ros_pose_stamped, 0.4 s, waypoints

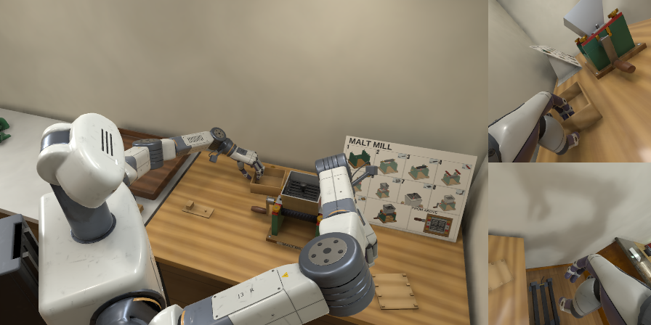R 586 -120 1026, 0 0 -100, 6 -100 0, 35, tips 15 22 125, 24 72 125, 6 72 126, -10 41 66, -21 39 60. L 598 520 765, 24 -19 -95, -75 59 -31, 26, tips 15 -26 124, 24 -67 125, 6 -67 125, -10 -41 66, -21 -39 59. Base. Camera 139 -543 1780, 29 72 -63, 92 -39 -3
right_pose: {position: {x: 0.5859, y: -0.1197, z: 1.0258}, orientation: {x: -1.000, y: -0.031, z: -0.001, w: 0.000}}
right_gripper: {position: 0.0352}
right_thumb: {thumb_x: 0.0150, thumb_y: 0.0217, thumb_z: 0.1248}
right_index: {index_x: 0.0236, index_y: 0.0718, index_z: 0.1254}
right_middle: {middle_x: 0.0064, middle_y: 0.0719, middle_z: 0.1255}
right_ring: {ring_x: -0.0099, ring_y: 0.0405, ring_z: 0.0663}
right_little: {little_x: -0.0211, little_y: 0.0387, little_z: 0.0599}
left_pose: {position: {x: 0.5983, y: 0.5199, z: 0.7645}, orientation: {x: -0.431, y: 0.889, z: -0.140, w: 0.067}}
left_gripper: {position: 0.0258}
left_thumb: {thumb_x: 0.0147, thumb_y: -0.0261, thumb_z: 0.1241}
left_index: {index_x: 0.0239, index_y: -0.0669, index_z: 0.1251}
left_middle: {middle_x: 0.0064, middle_y: -0.0670, middle_z: 0.1248}
left_ring: {ring_x: -0.0098, ring_y: -0.0405, ring_z: 0.0659}
left_little: {little_x: -0.0212, little_y: -0.0391, little_z: 0.0595}
base: {forward: 0.0000, left: 0.0000, turn_left: 0.000}

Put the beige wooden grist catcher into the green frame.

right_pose: {position: {x: 0.5858, y: -0.1197, z: 1.0258}, orientation: {x: -1.000, y: -0.031, z: -0.001, w: 0.000}}
right_gripper: {position: 0.0351}
right_thumb: {thumb_x: 0.0151, thumb_y: 0.0215, thumb_z: 0.1248}
right_index: {index_x: 0.0236, index_y: 0.0720, index_z: 0.1256}
right_middle: {middle_x: 0.0064, middle_y: 0.0723, middle_z: 0.1255}
right_ring: {ring_x: -0.0099, ring_y: 0.0406, ring_z: 0.0658}
right_little: {little_x: -0.0212, little_y: 0.0391, little_z: 0.0595}
left_pose: {position: {x: 0.5982, y: 0.5199, z: 0.7646}, orientation: {x: -0.431, y: 0.889, z: -0.140, w: 0.067}}
left_gripper: {position: 0.0154}
left_thumb: {thumb_x: 0.0148, thumb_y: -0.0323, thumb_z: 0.1241}
left_index: {index_x: 0.0239, index_y: -0.0612, index_z: 0.1252}
left_middle: {middle_x: 0.0064, middle_y: -0.0612, middle_z: 0.1249}
left_little: {little_x: -0.0214, little_y: -0.0389, little_z: 0.0595}
